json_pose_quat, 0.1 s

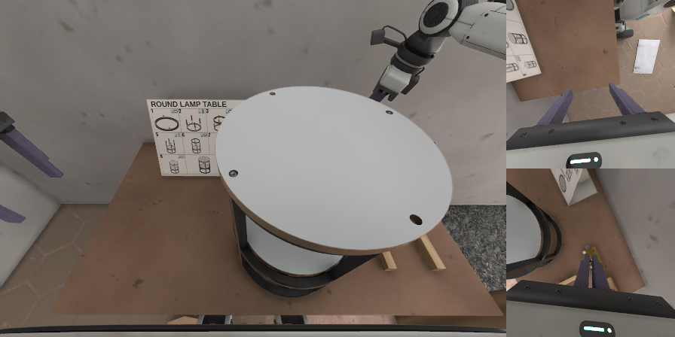R 615 -304 905, 15 17 -97, 82 -57 2, 7. L 348 420 932, 0 0 -100, -100 4 0, 90. Base. Head 0 50. Camera 147 0 1242, 64 0 -77, 0 -100 0
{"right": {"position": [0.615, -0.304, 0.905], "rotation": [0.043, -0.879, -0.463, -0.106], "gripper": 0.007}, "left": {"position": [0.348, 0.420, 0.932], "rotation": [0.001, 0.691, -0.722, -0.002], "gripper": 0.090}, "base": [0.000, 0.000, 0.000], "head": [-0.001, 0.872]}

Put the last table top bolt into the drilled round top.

{"right": {"position": [0.602, -0.300, 0.962], "rotation": [0.047, -0.851, -0.514, -0.098], "gripper": 0.000}, "left": {"position": [0.348, 0.420, 0.931]}}
